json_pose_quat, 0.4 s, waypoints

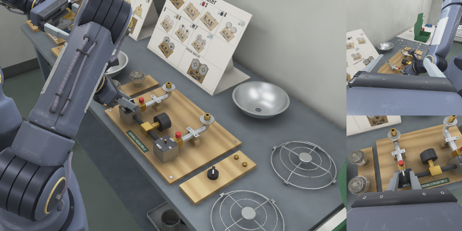R 434 108 70, 65 -11 -75, -17 -99 0, 30. L 367 238 296, 48 -84 -26, -87 -48 -7, 110. Base. Camera 38 -691 765, 44 62 -65, 81 -58 -1
{"right": {"position": [0.434, 0.108, 0.070], "rotation": [0.031, 0.932, -0.078, 0.353], "gripper": 0.030}, "left": {"position": [0.367, 0.238, 0.296], "rotation": [0.287, 0.673, -0.420, 0.538], "gripper": 0.110}, "base": [0.000, 0.000, 0.000]}

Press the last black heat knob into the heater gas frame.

{"right": {"position": [0.434, 0.108, 0.071], "rotation": [0.032, 0.932, -0.077, 0.354], "gripper": 0.045}, "left": {"rotation": [0.286, 0.673, -0.420, 0.538]}}
